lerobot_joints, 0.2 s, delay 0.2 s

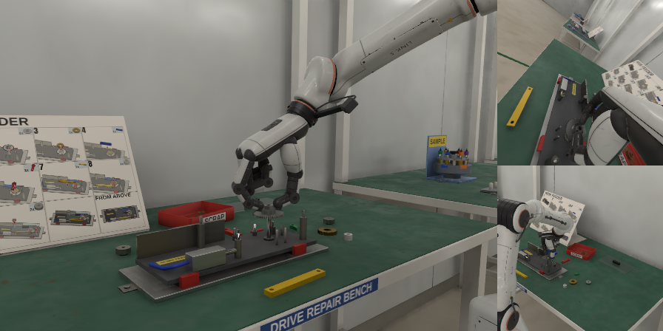R joints -38 11 106 28 53 -91, 426 437 82, 0 1 -100, 1 100 1, 9, tips 25 44 155, 25 85 158, 9 64 90, -14 61 79, -31 59 72. Torso joints 367. Camera -282 726 259, 94 -33 -12, -33 -94 0
{"j1.pos": -37.8, "j2.pos": 11.2, "j3.pos": 106.3, "j4.pos": 28.1, "j5.pos": 53.1, "j6.pos": -91.1, "grip.pos": 7, "thumb_x.pos": 24.6, "thumb_y.pos": 44.3, "thumb_z.pos": 155.5, "index_x.pos": 25.0, "index_y.pos": 85.2, "index_z.pos": 157.6, "middle_x.pos": 9.4, "middle_y.pos": 64.1, "middle_z.pos": 89.5, "ring_x.pos": -14.2, "ring_y.pos": 61.1, "ring_z.pos": 79.3, "little_x.pos": -31.4, "little_y.pos": 59.2, "little_z.pos": 72.2, "t1.pos": 367.2}

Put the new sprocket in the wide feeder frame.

{"j1.pos": -37.5, "j2.pos": 11.7, "j3.pos": 106.9, "j4.pos": 29.8, "j5.pos": 52.4, "j6.pos": -92.6, "grip.pos": 0, "thumb_x.pos": 26.5, "thumb_y.pos": 61.8, "thumb_z.pos": 147.4, "index_x.pos": 28.3, "index_y.pos": 68.4, "index_z.pos": 148.6, "middle_x.pos": 9.3, "middle_y.pos": 64.1, "middle_z.pos": 90.1, "ring_x.pos": -14.5, "ring_y.pos": 61.1, "ring_z.pos": 79.7, "little_x.pos": -30.1, "little_y.pos": 59.4, "little_z.pos": 73.0, "t1.pos": 367.3}
